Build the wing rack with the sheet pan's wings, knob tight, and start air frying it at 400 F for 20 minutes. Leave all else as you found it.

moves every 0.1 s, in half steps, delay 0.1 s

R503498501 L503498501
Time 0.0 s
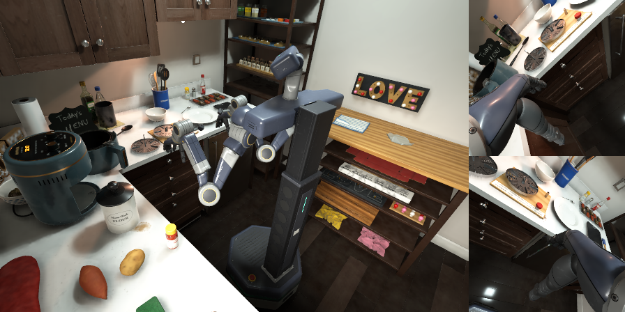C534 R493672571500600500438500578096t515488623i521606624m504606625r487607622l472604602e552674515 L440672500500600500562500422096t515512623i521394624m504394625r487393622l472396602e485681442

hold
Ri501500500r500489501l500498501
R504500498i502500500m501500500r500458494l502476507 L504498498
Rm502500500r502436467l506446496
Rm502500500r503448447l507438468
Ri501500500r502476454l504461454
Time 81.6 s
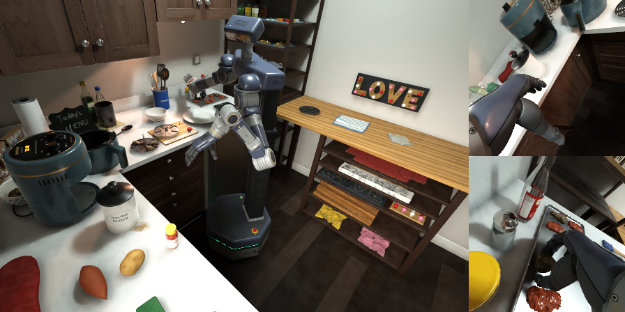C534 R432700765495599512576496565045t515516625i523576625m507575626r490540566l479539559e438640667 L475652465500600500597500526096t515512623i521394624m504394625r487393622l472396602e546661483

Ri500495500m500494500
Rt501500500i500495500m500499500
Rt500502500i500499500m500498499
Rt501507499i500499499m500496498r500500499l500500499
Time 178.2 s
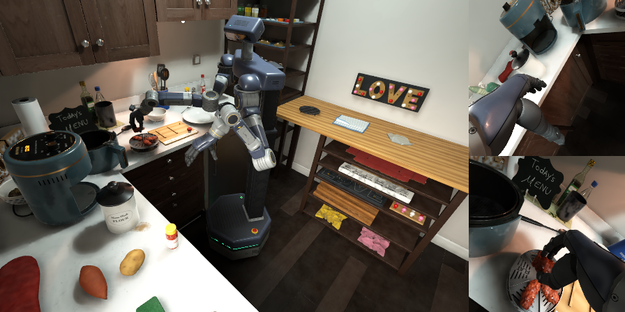C534 R369672553491599492414496550029t514521624i524564625m506567625r490542556l478542551e474625561 L475652464500600500597500526096t515512623i521394624m504394625r487393622l472396602e546661483

R498528496
R502512504
hold
hold
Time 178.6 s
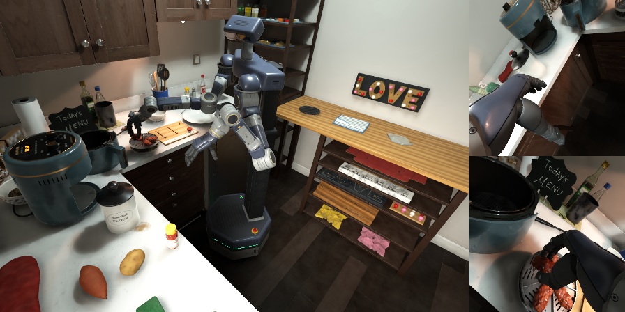C534 R368677551491599491413496549029t514521624i524564625m506567625r490542556l478542551e473627562 L475652464500600500597500526096t515512623i521394624m504394625r487393622l472396602e546661483

hold
R501498502
R501500502
R502514504
R502530504t501510498
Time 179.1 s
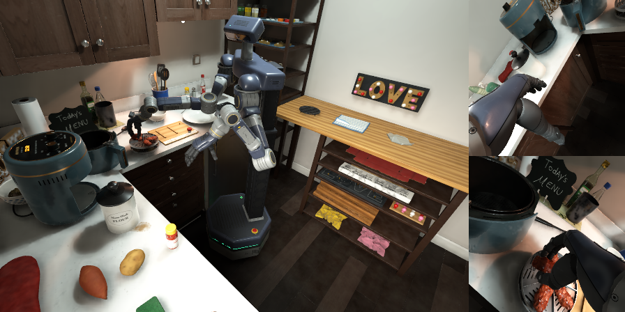C534 R368678551490599491413496549029t514521624i524564625m506567625r490542556l478542551e473628562 L475652464500600500597500526096t515512623i521394624m504394625r487393622l472396602e546661483

R502542504
R502548504e490518507
R502540504
R502524504
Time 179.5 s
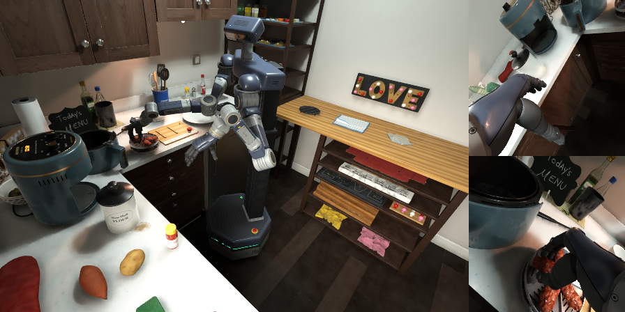C534 R368687551491599491413496549029t515521624i524564625m506567625r490542556l478542551e473632564 L475652464500600500597500526096t515512623i521394624m504394625r487393622l472396602e546661483

R502512504
hold
R503500501499500498500
hold
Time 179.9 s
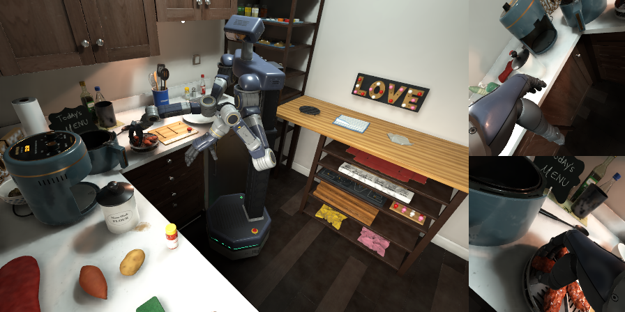C534 R368690551491599491413496549029t515522624i524564625m506567625r490542556l478542551e472633565 L475652464500600500597500526096t515512623i521394624m504394625r487393622l472396602e546661483

hold
Rt501507499i499497499m500496499
Rt500502500i500499500m500498500
Rt500499500i500501500m500501500
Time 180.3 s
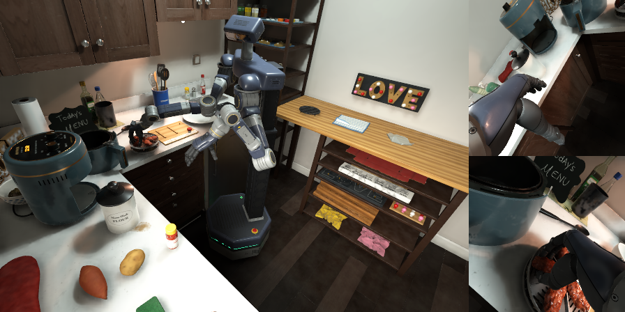C534 R368690551491599491413497549029t514522624i524565625m506567625r490542556l478542551e472633565 L475652464500600500597500526096t515512623i521394624m504394625r487393622l472396602e546661483

Rt500498500i500502500m500502500
Rt500497500i500503500m500503500
hold
Rt500499500m500502500
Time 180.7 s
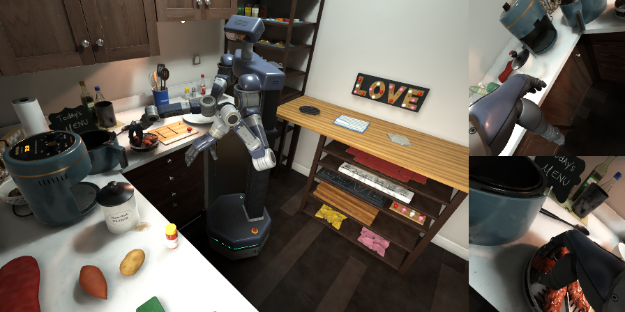C534 R368690551491599491413497549034t514519624i524567626m506569625r490542556l478542551e472633565 L475652464500600500597500526096t515512623i521394624m504394625r487393622l472396602e546661483

hold
Rm500502500
hold
R502496504
